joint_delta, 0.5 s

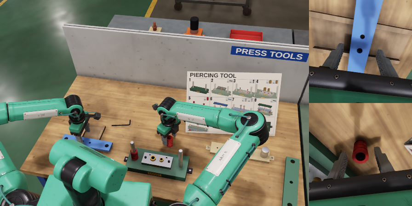R joints 105 36 -114 104 -82 73 8, 573 -165 50, 0 0 -100, 83 -56 0, 56. L joints 111 47 -118 112 -82 74 -36, 536 230 72, 0 0 -100, -99 12 0, 67. Torso joints 591. Base. Camera -319 -281 1231, 68 13 -72, 13 -99 -6

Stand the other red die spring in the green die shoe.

R499500500500499500500460 B500500500
